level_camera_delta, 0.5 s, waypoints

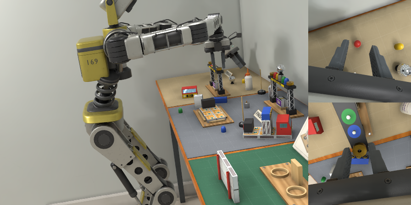R 243 402 1779, 0 100 0, 100 0 0, 32. L 401 473 2051, 51 82 -27, -47 0 -88, 40. Base. Camera 542, -4 29 96, 99 14 0

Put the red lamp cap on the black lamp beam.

R500500500500379500500 L500499500500501501500 B500500500
